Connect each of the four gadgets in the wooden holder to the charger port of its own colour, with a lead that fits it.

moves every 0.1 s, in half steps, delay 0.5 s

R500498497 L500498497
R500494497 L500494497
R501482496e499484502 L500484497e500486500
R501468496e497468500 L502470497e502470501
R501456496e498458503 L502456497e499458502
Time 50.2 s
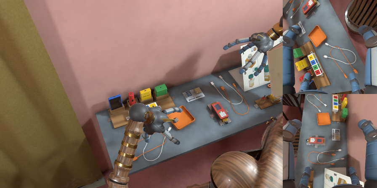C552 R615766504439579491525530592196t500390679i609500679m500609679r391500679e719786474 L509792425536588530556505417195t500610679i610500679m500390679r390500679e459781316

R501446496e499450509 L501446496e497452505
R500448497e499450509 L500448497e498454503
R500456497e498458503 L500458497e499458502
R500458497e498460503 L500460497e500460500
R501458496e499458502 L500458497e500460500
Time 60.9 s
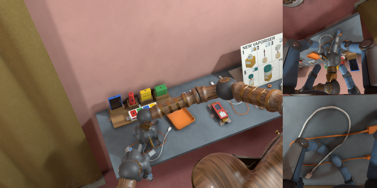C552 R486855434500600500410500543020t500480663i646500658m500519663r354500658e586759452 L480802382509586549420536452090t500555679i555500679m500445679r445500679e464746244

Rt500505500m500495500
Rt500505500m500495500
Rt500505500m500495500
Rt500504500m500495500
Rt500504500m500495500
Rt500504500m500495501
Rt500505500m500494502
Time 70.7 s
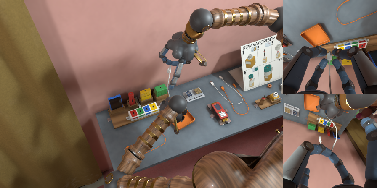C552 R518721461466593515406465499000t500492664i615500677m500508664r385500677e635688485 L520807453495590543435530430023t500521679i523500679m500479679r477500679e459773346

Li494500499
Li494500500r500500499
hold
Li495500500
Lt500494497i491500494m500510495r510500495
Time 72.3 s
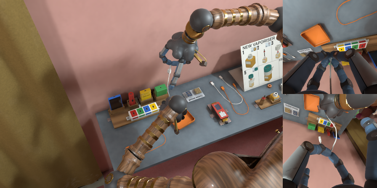C552 R518721461465593515406465499000t500492664i615500677m500508664r385500677e635689485 L520807452495590544435530431007t500514677i508500678m501487678r486501678e459773346

R560606522514454507500e594604487 L475470483505506496500r526499482
R527620499516460509500e567598484 L459450474500508500500t500482489i473501480m499527481r527499482
R493624475517468507500e527592485 L447430468496510502500
R458614456514478505500e477576491 L437412464496510502500t500481488i472501479m499528480r528499481
R436598445510488502500e445554498 L435398460496512502500
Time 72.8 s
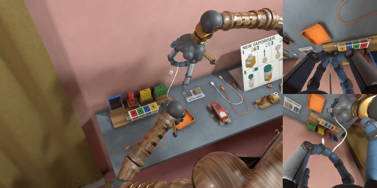C552 R529730466461592509409463479000t500492664i615500677m500508664r385500677e651700487 L519808452498587550434537434007t500514677i508500678m501487677r486501677e459776338

R430576444507494500500 L441390462497512500500
R438554449504500501500 L451382469499512502500
R454536461 L468376476499512502500
R471520475502502501500 L484372481499512502500e464416516
R488508489 L500370493500510500500t500482488i472500478r529499480e468412532
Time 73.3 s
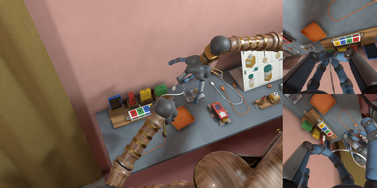C552 R530765463451587506426463444000t500492664i615500677m500508664r384500677e661729483 L506789444502587550428536440007t500514677i508500678m501487677r486501677e447762328

L516372501500508500500e474412545
L530374509502506501500e484410562
R504498501502500501500 L542376517502504501500e490406571
L553384522e500402580
L559392527501502498500e511410583
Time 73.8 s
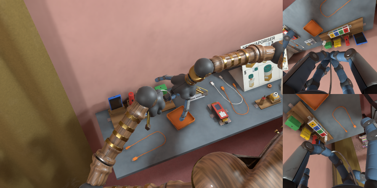C552 R517777454451587508427465442000t500492664i615500677m500508664r384500677e648734483 L496760437506587549422535448007t500514677i508500678m501487677r486501677e438746327

L558408526e518424576
L548426519e516432555
R502498497 L535446512e509434526
Ri501500500m500490493r499500500 L524464507e502442504
Rt500501496i509500496m500497495r491500495 L512482501e501468498
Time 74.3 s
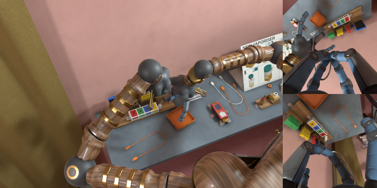C552 R517778453451587509427465442000t500492664i615500677m500508664r384500677e647734483 L504726440508587549420535452007t500514677i508500678m501487677r486501677e435719343

Rt500490498i520500489m500509498r483500491 L504494498e500494497
Rt500484499i527500482m500516499r478500487 Le500506500
Rt500485501i519500487m500516501r481500487
Ri511500491r488500490
Rt500498500i504500496r495500495
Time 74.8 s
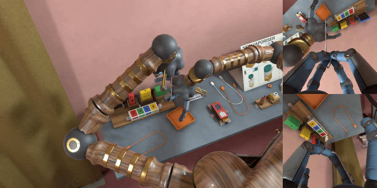C552 R517777453451587509427465442000t500492664i617500676m500508664r383500677e647734483 L515708445509587549420535452007t500514677i508500678m501487677r486501677e437697355

Ri502500498r495500496
Rr492500493
hold
R507500497r497500497
R523504494
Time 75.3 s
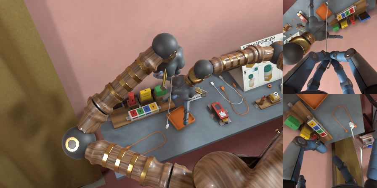C552 R517778453451587509427465442029t500475663i644500659m500524662r360500663e647734483 L515708445509586549420536452007t500514677i508500678m501487677r486501677e437697355

R546512490
R568532486e564522489
R579556484e581534481
R570582488
R553600491
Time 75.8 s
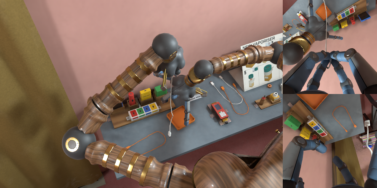C552 R517778453451587509427465442030t500475663i646500657m500525663r354500657e648734483 L515708445509586549420536453007t500514677i508500678m501487677r486501677e437697355

R537602492
R527590492
R519566494
R513542495
R508520496
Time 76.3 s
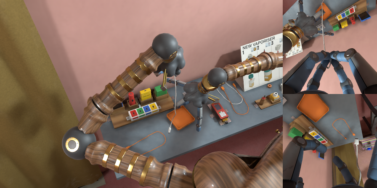C552 R534790450450586509427464442030t500475663i646500657m500525663r354500658e666743478 L515708445509586549420536453007t500514677i508500678m501487677r486501677e437697354

hold
hold
hold
hold
hold
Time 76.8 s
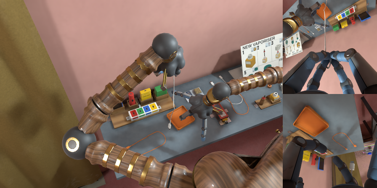C552 R540812449451586509427464442030t500475663i646500657m500525663r354500658e676755470 L515708445509586549420536452007t500514677i508500678m501487677r486501677e437697354

R500498497
hold
hold
hold
hold
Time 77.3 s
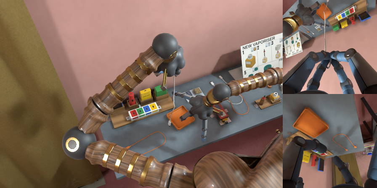C552 R541813449451587509427465442030t500475663i646500657m500525663r354500658e676755470 L515708445509586549420536452007t500514677i508500678m501487677r486501677e437697355

hold
Rt500494505i497500503m500505505r502500502
Rt500474515i488500510m500527516r512500509
Rt500448519i475500517m500558520r525500517
Rt500433510i469500517m500572510r530500517
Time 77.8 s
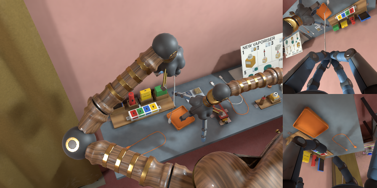C552 R541813449451587509427465442030t500475663i646500657m500525663r354500658e675755470 L515708445509586549420536452007t500514677i508500678m501487677r486501677e437697355

Rt500448501i476500512m500552500r524500512
Rt500468495m500530494
Rt500487497r505500502
hold
Rm500502500
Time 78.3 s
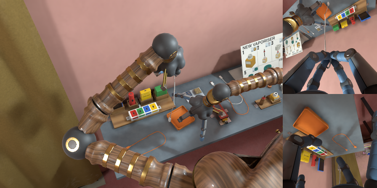C552 R541813449451587509427465442113t500434682i628500671m500567683r372500671e675755470 L515708445509586549420536452007t500514677i508500678m501487677r486501677e437697355

hold
hold
hold
hold
hold
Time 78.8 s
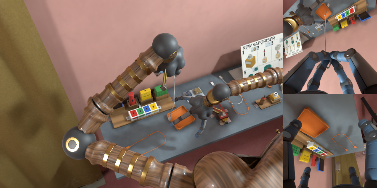C552 R541813449451587509427465442196t500390679i610500679m500609679r390500679e675755470 L515708445509586549420536452007t500514677i508500678m501487677r486501677e437697355

hold
hold
hold
hold
hold
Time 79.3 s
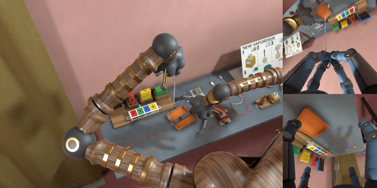C552 R541813449451587509427465442196t500390679i610500679m500610679r390500679e675755470 L515708445509586549420536452007t500514677i508500678m501487677r486501677e437697355

hold
hold
hold
hold
hold
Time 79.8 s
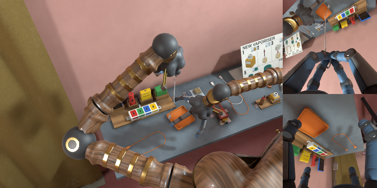C552 R541813449451587509427465442196t500390679i610500679m500610679r390500679e675755470 L515708445509586549420536452007t500514677i508500678m501487677r486501677e437697355

hold
hold
hold
R498498499t500503500i497500500m500497500r503500500
R494496498t500509500i492500500m500492500r509500500
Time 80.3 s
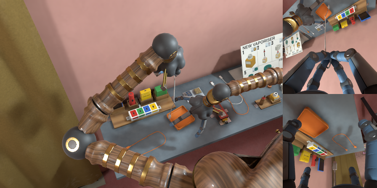C552 R541813449451587509427465442196t500390679i610500679m500610679r390500679e675755470 L515708445509586549420536452007t500514677i508500678m501487677r486501677e437697355

R491494499t500512500i489500500m500489500r512500500
R490494498t500510500i490500500m500489500r511500500
R488494496t500507500i490500500m500490500r511500500e484492509
R488494496t500505500i490500500m500490500r511500500
R487492498t500505500i490500500m500490500r511500500
R484492499t500506500i490500500m500490500r511500500
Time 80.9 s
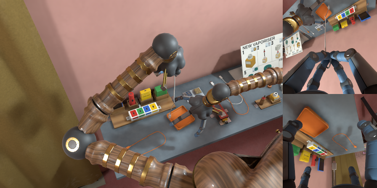C552 R540812449451587509427465442191t500395679i605500680m500605679r394500679e675755470 L515708445509586549420536452007t500514677i508500678m501487677r486501677e437697355

R482492497t500507500i490500500m500490500r511500500
R483492496t500508500i490500500m500489500r511500500
R483492496t500508500i490500500m500489500r512500500
R485492497t500509500i489500500m500489500r512500500
R485492497t500509500i489500500m500489500r512500500
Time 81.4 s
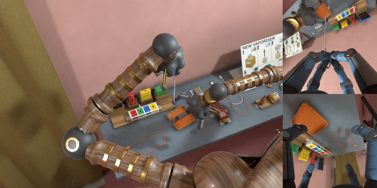C552 R536811449451587509427465442160t500408679i589500679m500588679r413500679e670754472 L515708445509586549420536452007t500514677i508500678m501487677r486501677e437697355

R485492497t500509500i489500500m500488500r512500500
R485492497t500508500i488500500m500488500r512500500
R485490497t500511500i487500500m500488500r512500500
R485490497t500512500i487500500m500487500r513500500
R484492499t500512500i487500500m500487500r513500500
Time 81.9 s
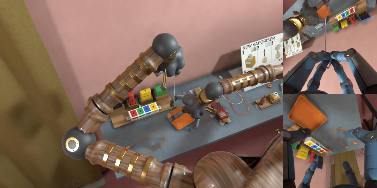C552 R531809448451587509427465442132t500421679i573500679m500572679r431500679e665754473 L515708445509586549420536452007t500514677i508500678m501487677r486501677e437697355

R484492499t500512500i486500500m500487500r513500500
R485492497t500513499i486500499m500486499r513500499
R488492496t500513499i486500499m500486499r512500499
R490494498t500512500i494500500m500494500r506500500
R490496498t500511500i495500500m500495500r504500500
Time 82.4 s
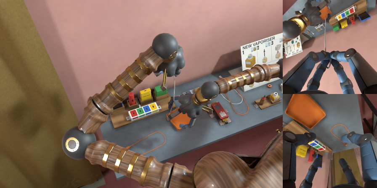C552 R527807448451587509427465442097t500437679i554500680m500553679r449500679e660753474 L515708445509586549420536452007t500514677i508500678m501487677r486501677e437697355

R492496497t500511500i496500500m500496500
R495496497t500501499i494500498m500494498r505500498
R497496498t500503498i489500496m500490496r509500497
Rt500503500i499500500m500500501r500500501
Rt500503500i499500500m500499500r501500500
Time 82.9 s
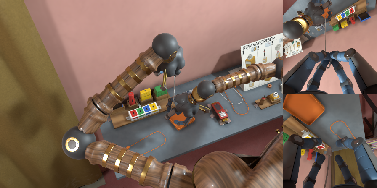C552 R522805448451587509427465442056t500459679i535500679m500534679r467500679e654753475 L515708445509586549420536452007t500514677i508500678m501487677r486501677e437697354

R503498500t500504499i496500498m500496498r504500498
Rt500501501i503500501m500503501r497500501
Rt500501500i499500500m500499500r500499500
R501498498t500499501i505500502m500505502r495500502
hold
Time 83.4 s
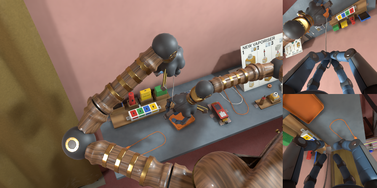C552 R520805448451587509427465442040t500467677i526500677m500527677r474500677e653752476 L515708445509586549420536452007t500514677i508500678m501487677r486501677e437697354

Rt500500501
Ri501500501m500500501r500500501
R500500500497500500500t500504500i496500500m500496500r504500500
R497500505494500501500t500505500i496500500m500495500r505500500
R495500507493500503500t500505500i495500500m500495500r506500500
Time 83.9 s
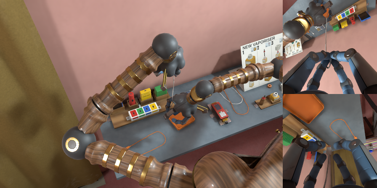C552 R520805448451587509427465442039t500469678i528500678m500528678r472500678e653752476 L515708445509586549420536453007t500514677i508500678m501487677r486501677e437697354

R495500507493500503500t500505500i496500500m500495500r505500500
Rt500505500i495500500m500495500r506500500
Rt500505500i495500500m500494500r506500500
Rt500505500i495500500m500494500r506500500
Rt500505500i495500500m500494500r506500500
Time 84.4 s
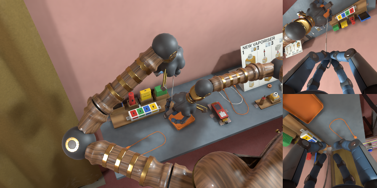C552 R519805449450587506427462443033t500474679i527500679m500526679r474500679e654753475 L515708445509586549420536453007t500514677i508500678m501487677r486501677e437697354

Rt500505500i495500500m500494500r506500500
Rt500505500i495500500m500494499r506500499
Rt500505500i499500499m500493499r502500499
Rt500505500m500499499
Rt500505500
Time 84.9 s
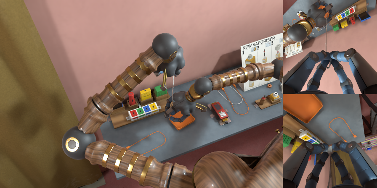C552 R519805449450586505427461444018t500481679i520500679m500519679r482500680e654753475 L515708445509586549420536452007t500514677i508500678m501487677r486501677e437697354

Rt500506496i489500495m500489494r512501494
Rt500513491i478500488m499475486r524500486
Rt500519486i469500480m499466477r533500477
Rt500516489i475501484m499473482r527501482
Rt500514491i478501487m499477485r523501485
